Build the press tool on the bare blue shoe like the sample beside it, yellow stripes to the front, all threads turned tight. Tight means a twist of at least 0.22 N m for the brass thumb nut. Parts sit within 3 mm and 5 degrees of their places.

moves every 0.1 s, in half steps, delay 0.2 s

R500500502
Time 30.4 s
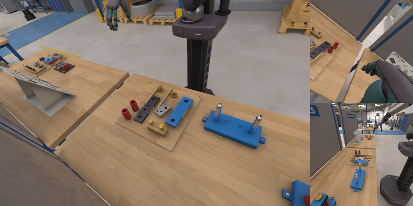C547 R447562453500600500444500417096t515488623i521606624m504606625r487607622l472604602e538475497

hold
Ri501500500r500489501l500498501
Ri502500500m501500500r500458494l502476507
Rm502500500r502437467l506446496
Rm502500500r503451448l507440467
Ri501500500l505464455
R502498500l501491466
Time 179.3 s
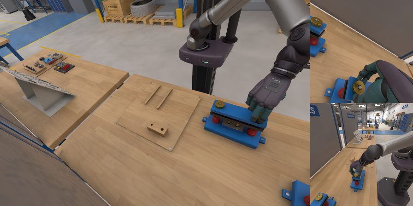C547 R572609322500600500424500435029t515524624i524568626m506568626r490540566l479539560e601537429

R500498502500504500500t503526491i498487496m499485494r500500497l501501497
R498498502500520500500t504529490i498485496m500483494r500500497
R498498502500538500500t504532487i498483495m500482492r500500497l500500498
R498498504500556500500t505534487m499481492r500500497l500500498
R500498504500566500500l500500498
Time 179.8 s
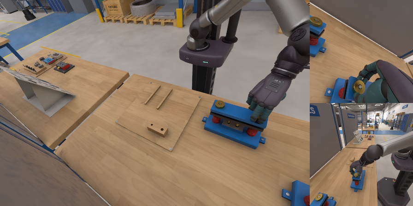C547 R572610322500600500422500437025t514527624i524567625m506567625r490540561l479540555e602538428

R498498504500570500500r500501498l500501498
R497498506500568500500t510534486l500501498
R497498506500548500500
Rt513534486r499501499l500501499
hold
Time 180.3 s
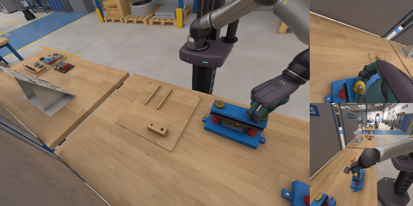C547 R572610322500600500403500478024t509527624i525565625m505567626r490541558l478541552e604549420

Rt516534487r500501499
hold
R500498504t513526491i497488496m500486494r500501499
Rt504509498i499496499m500495498r499500500
Rt499499500i500501500m500501500
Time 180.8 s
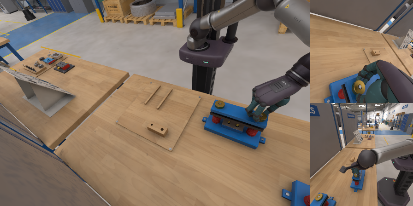C547 R572610322500600500401500488023t508527624i525565625m505566625r490542556l478542551e604551418

Rt499497500i500503500m500503500
R500498504500502500500t500496500i500505500m500505500
Rt504489500i500512500m501511500r501499504l500498504
Rt506492500i499509500m501508500l500499503
R500498502i498504500r500499507l501498505
Rt503500500l500500503
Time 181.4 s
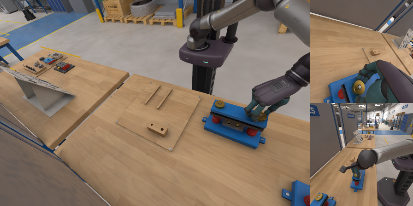C547 R572610323500600500401500489037t509521624i526573625m505573626r490542558l478541552e604551417

Rt502501501r500499504l500500503
R500494504r500500502l500500502
R500474504
R501450506500498500500m501500500r500500501l501500501e496490503
R507428513500488500500l501500501
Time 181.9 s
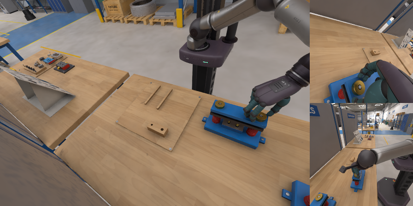C547 R572610322500600500401500489045t514517624i524577625m506577626r490540565l478540558e604552417

R513422524500478500500
R522426537500468500500l500499501
R525434545500462500500
R527442548500456500500
R527446546500456500500
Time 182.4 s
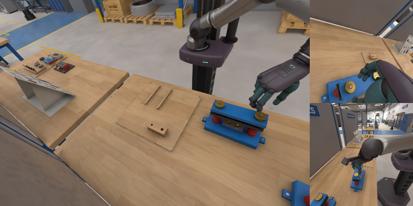C547 R574596325500600500402500478045t514517625i524577625m507577626r490540566l479539559e604544423

R522454539500462500500
R518464532500470500500
R510478521
R505490511500492500500
hold
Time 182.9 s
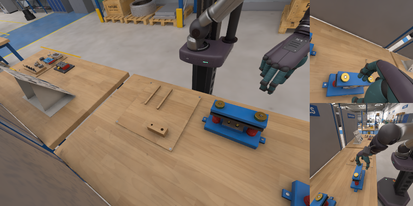C547 R579586334500600500413500451045t514517625i524577625m507577626r490540566l478539560e602532439

hold
hold
R496504498500490500500
R493512493500480500500
R488520486498468500500
